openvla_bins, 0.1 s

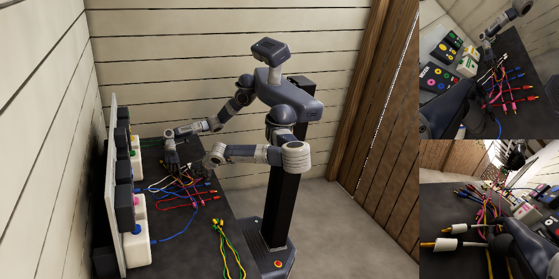R -188 200 1670, 5 97 22, 24 20 -95, 0, tips 33 78 95, 28 110 121, 6 40 64, -10 38 59, -22 37 54. L -29 182 1334, -2 86 50, 62 41 -67, 0, tips 18 -40 106, 19 -56 107, 6 -45 63, -10 -43 56, -22 -41 51. Base. Camera 1014, 2 -86 -51

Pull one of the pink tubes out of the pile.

128 128 128 128 128 128 0 128 128 128 128 128 128 128 128 128 128 128 128 128 128 128 129 127 126 128 125 126 0 128 128 128 128 128 128 128 128 128 128 128 128 128 128 128 128 128 128
